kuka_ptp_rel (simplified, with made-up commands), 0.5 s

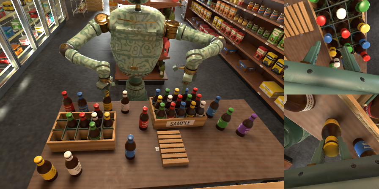R joints 65 41 -85 114 97 -104 41, 374 -162 172, 0 -1 -100, 90 -43 0, 29. L joints 85 69 -83 115 123 -111 -27, 401 341 312, 0 0 -100, -95 30 0, 52. Torso joints 434. Base. Camera 1156 114 898, -75 -3 -66, -9 99 6

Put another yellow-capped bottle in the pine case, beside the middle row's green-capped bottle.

R: PTP_REL {A1 11.83, A2 2.68, A3 2.98, A4 5.15, A5 17.37, A6 -8.92, A7 2.06}
R: GRIP(0.7)
L: PTP_REL {A1 -0.06, A2 -0.01, A3 -0.02, A4 0.03, A5 -0.09, A6 0.07, A7 0.01}
